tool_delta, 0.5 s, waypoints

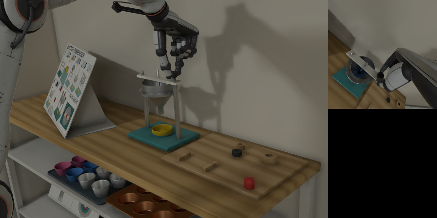R 8 297 1204, 1 100 0, 60 -1 80, 12, tips 22 43 176, 22 89 178, 9 64 89, -14 61 80, -31 60 72. Camera 539, -2 33 94, 100 8 0

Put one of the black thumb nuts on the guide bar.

R501500504500500500488t501514496i502486496m500500500r500500500l501500500
